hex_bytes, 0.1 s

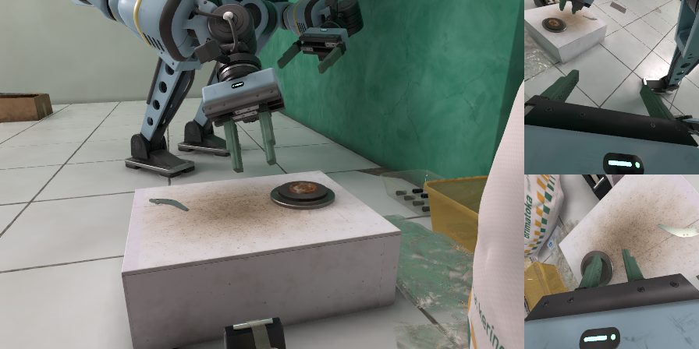R -15 146 510, 14 81 -57, -96 26 12, 38. L 92 36 920, -62 52 -59, -72 -7 69, 110. Camera 310, -1 31 95, 100 2 0

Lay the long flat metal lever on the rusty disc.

8338617F87607D2993A81800800800800800800000
